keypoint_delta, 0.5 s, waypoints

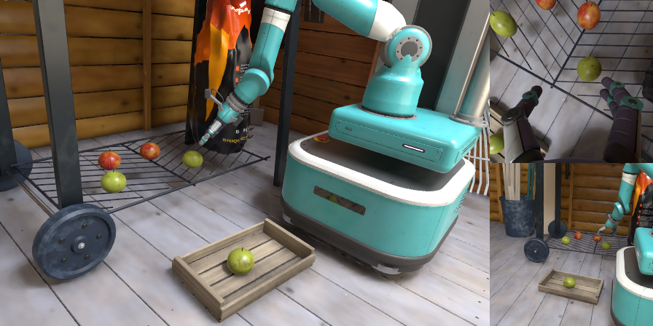R -76 336 971, -56 82 10, 18 1 98, 83, tips 0 -49 122, 10 48 123, -10 48 123. Camera 557, 4 39 92, 99 -11 0

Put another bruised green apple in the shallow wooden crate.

R490523539492499511511498516t500501500i500500500m500500500
